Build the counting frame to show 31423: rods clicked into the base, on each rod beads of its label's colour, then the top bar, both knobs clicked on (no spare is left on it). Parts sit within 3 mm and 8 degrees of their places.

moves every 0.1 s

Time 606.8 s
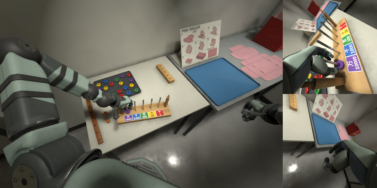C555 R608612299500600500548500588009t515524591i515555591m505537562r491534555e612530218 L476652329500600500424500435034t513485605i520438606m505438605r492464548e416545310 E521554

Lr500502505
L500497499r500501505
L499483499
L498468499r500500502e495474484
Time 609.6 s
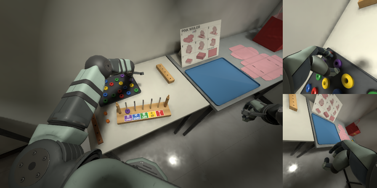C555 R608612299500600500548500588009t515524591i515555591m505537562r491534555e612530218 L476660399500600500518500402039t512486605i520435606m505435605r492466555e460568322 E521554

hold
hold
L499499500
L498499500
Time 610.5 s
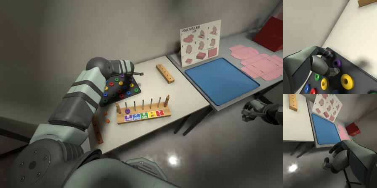C555 R608612299500600500548500588009t515524591i515555591m505537562r491534555e612530218 L476663400500600500518500402038t512486605i520435606m505435605r492466555e460570322 E521554

L499518499t500494500i500506500m500505500
L500508499m500505500
Lt500494500i500506500m500506500
Lt500495500i500506500m500506500
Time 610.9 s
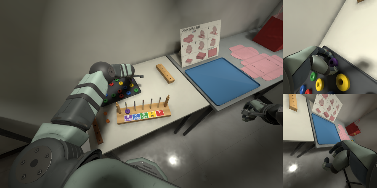C555 R608612299500600500548500588009t515524591i515555591m505537562r491534555e612530218 L476667400500600500518500402028t513481605i520441606m505441606r492466555e461575322 E521554

Lt500498499i500502499m500501499
Lt501493498i499503499m500502499r500500499
L499498499t501490498r500500497
L499489497m500503499
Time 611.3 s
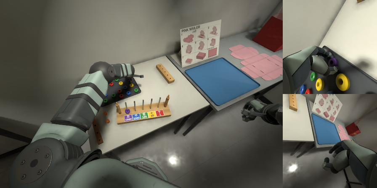C555 R608612299500600500548500588009t515524591i515555591m505537562r491534555e612530218 L476666399500600500518500402027t513480605i520441606m505441606r492466553e461575322 E521554

L499478493500501500500i500505499m500504498r500500498
L499472480500505500500r500500498
L498471466500510500500r500500498e473453497
L498472460500515500500e469457495
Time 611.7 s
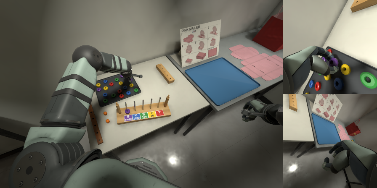C555 R608612299500600500548500588009t515524591i515555591m505537562r491534555e612530218 L476655389500600501508501400026t513480605i521442605m506442605r492466551e454559322 E521554

L498476461500518500500m500504499r500500498
L498479463500518500500
L499482465499518500500
L499483467499518500500r500499498
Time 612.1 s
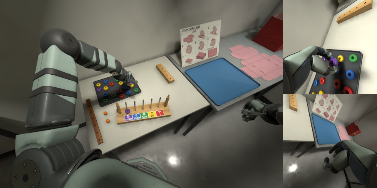C555 R608612299500600500548500588009t515524591i515555591m505537562r491534555e612530218 L476646374500600501481501402026t513481605i521442605m506442605r492466549e442544318 E521554

L498484468499518500500
L498484468500519500500
L499484468500519500500
L499484467499518500500
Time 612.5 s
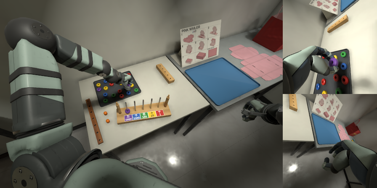C555 R608612299500600500548500588009t515524591i515555591m505537562r491534555e612530218 L476639361500600501454501411026t513481605i521442605m506442605r492465548e432536312 E521554

L499485465499518500500
L499485463500518500500
L498484461500518500500
L498483456499517500500e475489479
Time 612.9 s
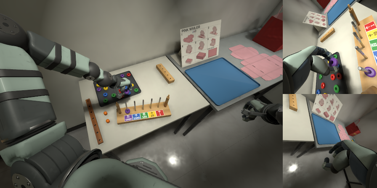C555 R608612299500600500548500588009t515524591i515555591m505537562r491534555e612530218 L476633344500600501432501426026t513481605i521442605m506442605r492465548e423530304 E521554

L498484453499516500500e477490479
L499490459500510500500e485492484
L499497468
L499501482
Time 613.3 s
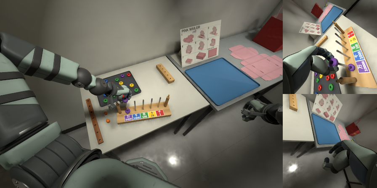C555 R608612299500600500548500588009t515524591i515555591m505537562r491534555e612530219 L476629329500600501424501435026t513481605i521442605m506442605r492465548e415526297 E521554

hold
L499500499499500500500
hold
hold
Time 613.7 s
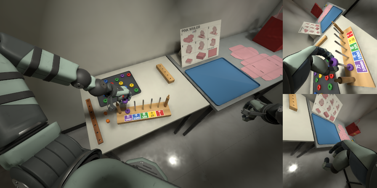C555 R608612299500600500548500588009t515524591i515555591m505537562r491534555e612530218 L476630328500600500424500435026t513481605i521442605m506442605r492465548e415526296 E521554

L500505500
L501512500
L501517500
L500519500t501493499i499504499m500502500r500499500
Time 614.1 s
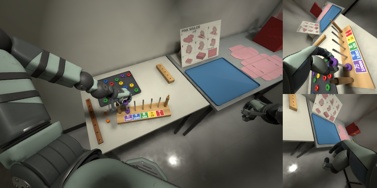C555 R608612299500600500548500588009t515524591i515555591m505537562r491534555e612530218 L476635329500600500424500435026t513481605i521442605m506441605r492465548e416530300 E521554

L500526500t500498500i500501500m500501500
L500532499t500501500i500499500m500500499r500501500
L500533499m500499500r500501500
L500528499t500501500i500499500m500499500
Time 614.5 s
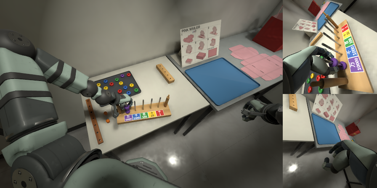C555 R608612299500600500548500588009t515524591i515555591m505537562r491534555e612530218 L476649329500600500424500435029t512482605i521441606m506440605r492465548e418540308 E521554

L499517499i500499500m500499500
Lt500503500i500497500m500497500
Lt500504500i500495500m500495500r500500502
Lr500501505
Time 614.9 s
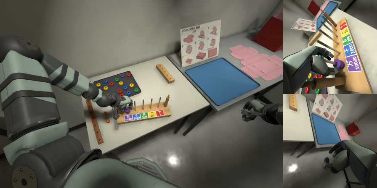C555 R608612299500600500548500588009t515524591i515555591m505537562r491534555e612530218 L476651329500600500424500435036t512485605i521437606m506436605r492465549e418544310 E521554

L500500499
Li499499500r500500505
L499491499r500500503
L499475499r500500502
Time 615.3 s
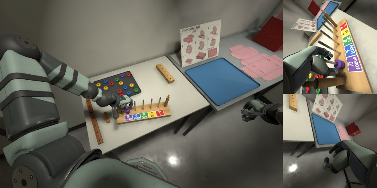C555 R608612299500600500548500588009t515524591i515555591m505537562r491534555e612530218 L476649328500600500424500435039t512486605i520435606m506435605r492466555e418543309 E521554

L499460499r500500501
L498451498
L491453504500499500500e489466467
L480462514500498500500e483477468
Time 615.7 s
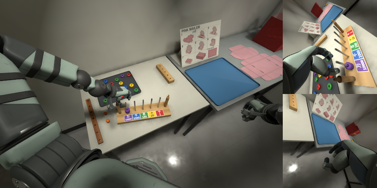C555 R608612299500600500548500588009t515524591i515555591m505537562r491534555e612530219 L474630330500600500425501434039t512487605i520435606m506435605r492466555e414528298 E521554

L469477525500497500500e481491476
L461492532500496500500e482503486
L458504534500495501500e484511495
L459510534500494501500
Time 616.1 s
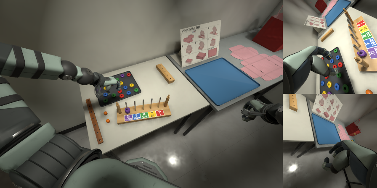C555 R608612299500600500548500588009t515524591i515555591m505537562r491534555e612530218 L458627344500600500429500430039t512487605i520435606m506435605r492466555e406528290 E521554

L460514533500494500500
L461517532500494500500
L461520531501494500500
L462522531501494500500
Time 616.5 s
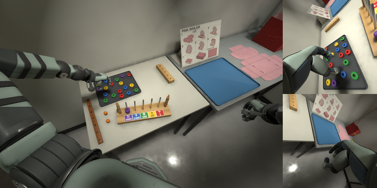C555 R608612299500600500548500588009t515524591i515555591m505537562r491534555e612530218 L441636358500600500436500424039t512487605i520435606m506435605r492466555e402536294 E521554

L463524530500494500500
L465526529500494500500
L466530528501495500500
L468533526501496500500
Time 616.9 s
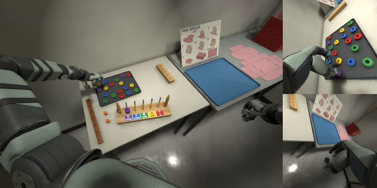C555 R608612299500600500548500588009t515524591i515555591m505537562r491534555e612530218 L425648370500600500442500419039t512487605i520435606m506435605r492466555e402548300 E521554

L474533521501497500500
L482532514
L491523507
L497510502
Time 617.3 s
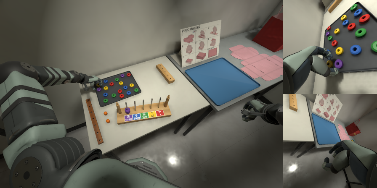C555 R608612299500600500548500588009t515524591i515555591m505537562r491534555e612530218 L418660376500600500443500418039t512487605i520435606m506435605r492466555e404562306 E521554

hold
hold
hold
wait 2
L501499499
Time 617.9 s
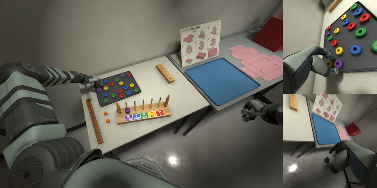C555 R608612299500600500548500588009t515524591i515555591m505537562r491534555e612530218 L418660376500600500443500418039t512487605i520435606m506435605r492466555e404562306 E521554

L502498498
hold
hold
hold
L499510498
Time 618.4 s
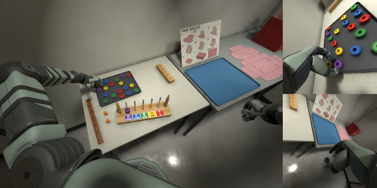C555 R608612299500600500548500588009t515524591i515555591m505537562r491534555e612530218 L419660376500600500443500418039t512487605i520435606m506435605r492466555e404562306 E521554

L499519498t500497500i500502500m499502500
L499516498t500494500i500506500m499505500
L500507499
Lt500494500i500506500m500505500
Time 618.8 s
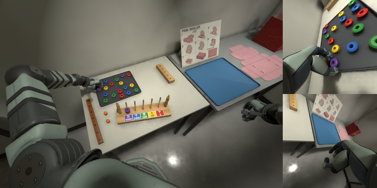C555 R608612299500600500548500588009t515524591i515555591m505537562r491534555e612530218 L418665376500600500443500418032t513484605i520440606m505439605r492466555e406567308 E521554

L500503499t500493499i500506499m500505500
Lt501493499i500506500m500505500
Lt501497499i500501500m500505500
L500501499t501495499i500501500m500501500
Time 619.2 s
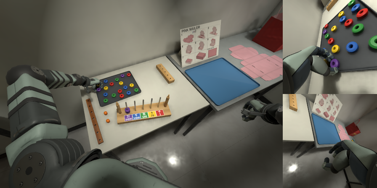C555 R608612299500600500548500588009t515524591i515555591m505537562r491534555e612530219 L418665376500600500443500418028t512484605i520444606m505444605r492466555e406567309 E521554

L501492497t501490498i500502499m500501499r500500499
L503482495t501488498i499504499m500502499r500500497
L513473488m500504498e491476490
L523470479500502500500i499506498r500500498e490471486
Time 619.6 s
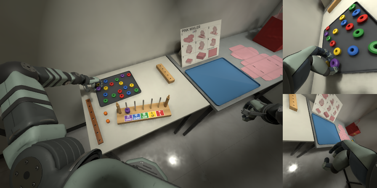C555 R608612299500600500548500588009t515524591i515555591m505537562r491534555e612530218 L421660373500600500443500418026t512482604i520443606m505443605r492466553e404560305 E521554

L530470473500504500500t501491499r500500498
L532473471500505501500r500500498
L534475471500505501500
L535476470499506500500i500504499r500500498
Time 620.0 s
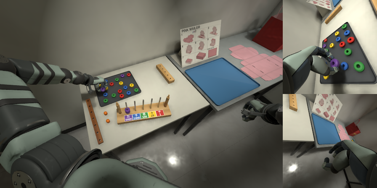C555 R608612299500600500548500588009t515524591i515555591m505537562r491534555e612530218 L435648362500600501438501421026t512482605i520444605m505443605r492466551e401548299 E521554

L535477470499506500500
L536477469500506500500
L536478469500507500500r500499499
L536479469500507500500e507482494
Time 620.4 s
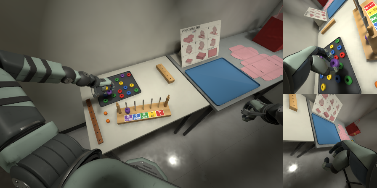C555 R608612299500600500548500588009t515524591i515555591m505537562r491534555e612530218 L450638350500600501431500428026t512482605i520444605m505443605r492466549e403537295 E521554

L536480469499506500500
L536481469499505500500r500499499
L537482468500504500500
L536485469500504499500
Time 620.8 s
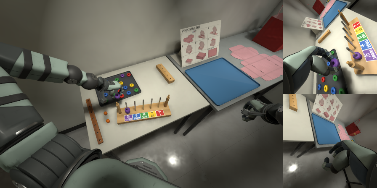C555 R608612299500600500548500588009t515524591i515555591m505537562r491534555e612530218 L466630337500600500426500433026t512482605i520444605m505443605r492464548e409529294 E521554

L530492474
L522498481
L512500489
Lt501493499i499503500m500503500
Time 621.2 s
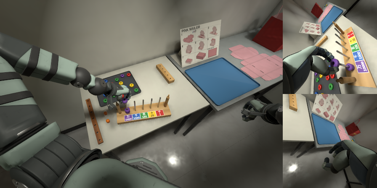C555 R608612299500600500548500588009t515524591i515555591m505537562r491534555e612530218 L476628329500600500424500435026t512482605i520444605m505443605r492464548e414526296 E521554

Lr500500501
Li499504499m500503499
hold
hold
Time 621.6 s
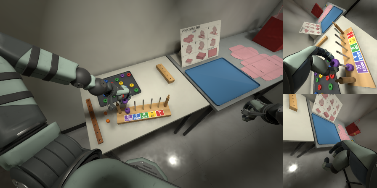C555 R608612299500600500548500588009t515524591i515555591m505537562r491534555e612530218 L476628329500600500424500435026t512482605i520444605m505443605r492464549e415526296 E521554

hold
L499500500
hold
hold
hold
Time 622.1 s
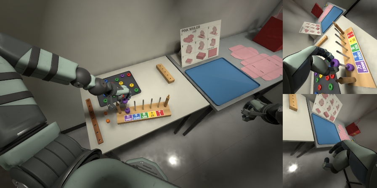C555 R608612299500600500548500588009t515524591i515555591m505537562r491534555e612530218 L476629329501600500424500435026t512482605i520444605m505443605r492464549e414526296 E521554

L501506498
L502512498
L501517499
L500522500t500495499i500503499m500502499r500501501
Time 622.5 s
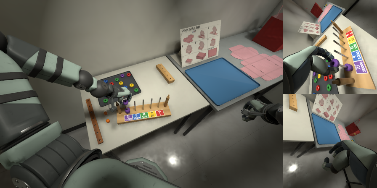C555 R608612299500600500548500588009t515524591i515555591m505537562r491534555e612530218 L477633329500600500424500435026t512482605i520444605m505443605r492464549e415529300 E521554

L500529499t500498500i500501500m500501500r500500501
L500534499t500501500i500499500m500499500r500499500
L500534499r500499499
L499529499t500501500i500499500m500499500e501529515
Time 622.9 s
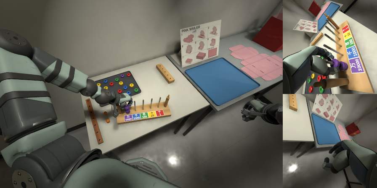C555 R608612299500600500548500588009t515524591i515555591m505537562r491534555e612530218 L477647329500600500424500435029t512484605i520443605m505442605r492464549e417540308 E521554

L500517499i500499500m500499500
L500506499t500503500i500497500m500497500
Lt500504500i500493500m500494500r500501502
Lt501502500r500501504
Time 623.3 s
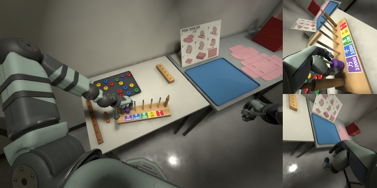C555 R608612299500600500548500588009t515524591i515555591m505537562r491534555e612530218 L477652329500600500424500435035t512486605i520439605m505438605r492464549e417545310 E521554

L499499499r500501504
Lr500501504
L499490499r500501503
L499475499
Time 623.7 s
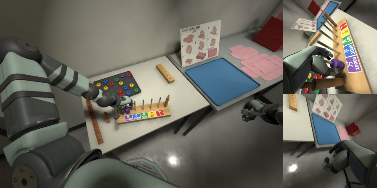C555 R608612299500600500548500588009t515524591i515555591m505537562r491534555e612530218 L477650328500600500424500435039t513487605i520435605m505435605r492466554e416544309 E521554

L498461499
L498453498r500500501
L498460506
L498479521
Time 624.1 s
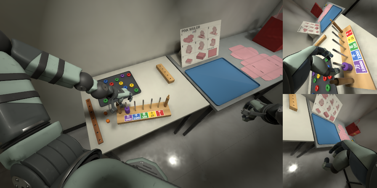C555 R608612299500600500548500588009t515524591i515555591m505537562r491534555e612530219 L476633330501600500424501435039t513487605i520435605m505435605r492466555e414530300 E521554

L498500536
L497516545
L497525547
L497530545
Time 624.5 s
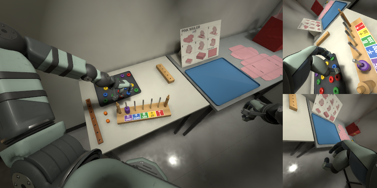C555 R608612299500600500548500588009t515524591i515555591m505537562r491534555e612530218 L475638347500600500424500435039t513487605i520435605m505435605r492466555e419535306 E521554

L498534542
L498537539
L498536531
L499533521
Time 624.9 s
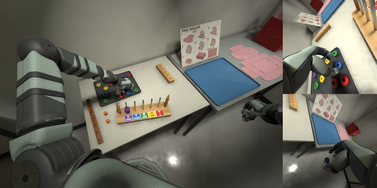C555 R608612299500600500548500588009t515524591i515555591m505537562r491534555e612530218 L474653364500600500424500435039t513487605i520435605m505435605r492466555e427549316 E521554

L499524511
L499511503
hold
hold
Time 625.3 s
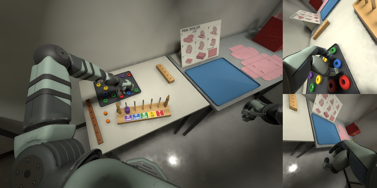C555 R608612299500600500548500588009t515524591i515555591m505537562r491534555e612530218 L473660367500600500424500435039t513487605i520435605m505435605r492466555e429555318 E521554

hold
L500510501
L501520502t500497500i500502500m500502500
L501517500t500494500i500505500m500505500
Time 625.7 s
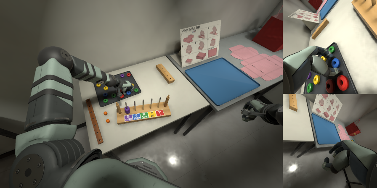C555 R608612299500600500548500588009t515524591i515555591m505537562r491534555e612530218 L474664368500600500424500435038t513486605i520436605m505436605r492466555e430559319 E521554

L500508499t500494499i500505500m500505500
L499502499t500494499i500505500m500505500
Lt500495500i500505500m500505500
Lt500501500i500501500m500501500
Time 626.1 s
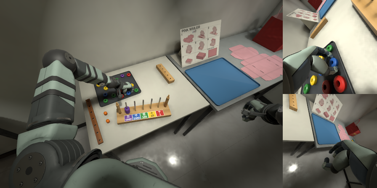C555 R608612299500600500548500588009t515524591i515555591m505537562r491534555e612530218 L474667368500600500424500435027t513481605i520441606m505441606r492466555e431561320 E521554

Lt500496499i499502499m500502499r500500499
L500497499t500491498i499503499m500503498r500500497
L500486498m500503499e494492497
L502473495500501500500t501493499r500500498
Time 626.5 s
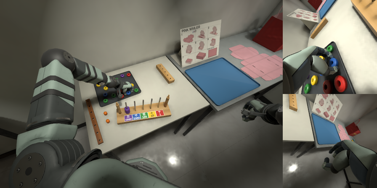C555 R608612299500600500548500588009t515524591i515555591m505537562r491534555e612530218 L474664367500600500424500435026t513480604i520442605m505441605r492466553e430559319 E521554

L505463484500502500500t501495499r500500498
L509458474500503500500r500500498
L512459467500504500500r500500498
L513462464500505500500t500494499r500499498
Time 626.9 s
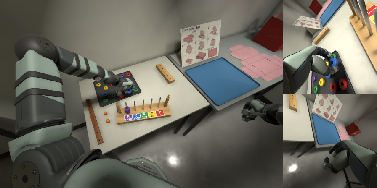C555 R608612299500600500548500588009t515524591i515555591m505537562r491534555e612530218 L478648358500600501422501438027t513481604i520442605m505441605r492466551e425545314 E521554

L513465462500505500500t500493499m500504499
L514467461500505501500t500492499i500504500r500499498
L515470460499504501500
L514474460499503500500
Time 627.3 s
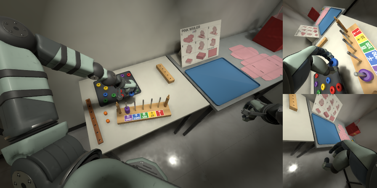C555 R608612299500600500548500588009t515524591i515555591m505537562r491534555e612530218 L484634342500600500418500443026t513480605i520442606m505441605r492465549e424532306 E521554

L512483465500502500500t501492498
L509493473
L505499486t501493499i499503499
L501500496t501495499i499502499m500503499
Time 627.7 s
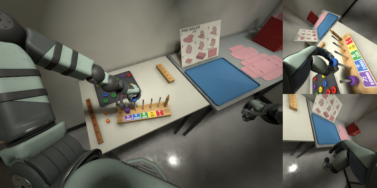C555 R608612299500600500548500588009t515524591i515555591m505537562r491534555e612530219 L489629331500600501417500445026t513480604i520442606m505441605r492465548e425527303 E521554

L499500499499501500500r500500501
hold
Lt500494499
L500500499
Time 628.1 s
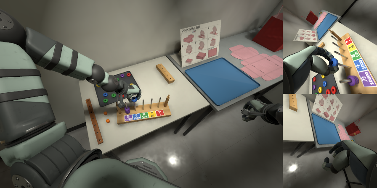C555 R608612299500600500548500588009t515524591i515555591m505537562r491534555e612530218 L489629331500600500416500445027t513481605i520442605m505441605r492465549e425527303 E521554

L500505499
L500511499
L499517499
L499520500t500496499m500502499
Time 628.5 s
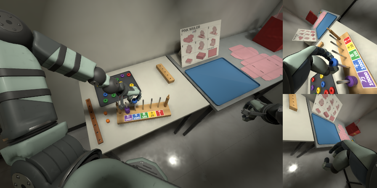C555 R608612299500600500548500588009t515524591i515555591m505537562r491534555e612530218 L489634331500600500416500445027t513481605i520442605m505441605r492465549e426530306 E521554

L500526500t500499500i500501500m500501500e502523516
L500531499501500499500t500501500i500499500m500499500e503528518
L499532499e505528517
L499529499t500501500i500499500m500499500e506525514
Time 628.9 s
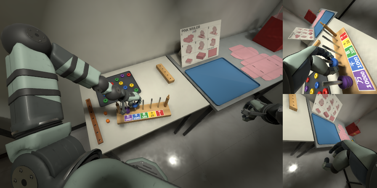C555 R608612299500600500548500588009t515524591i515555591m505537562r491534555e612530218 L489647331500600500416500445029t513482605i520441605m505440605r492465549e428540312 E521554

L500517499t500501500i500498500m500499500e505516509
Lt500503500i500497500m500497500e502506503
Lt500504500i500495500m500496500r500501502
Lr500501504
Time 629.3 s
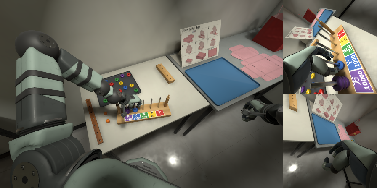C555 R608612299500600500548500588009t515524591i515555591m505537562r491534555e612530218 L489651331500600501416500445035t513484605i520437605m505437605r492465550e428544314 E521554

Li500498500m500498500r500501504
Lr500501504
L499491500
L499476499
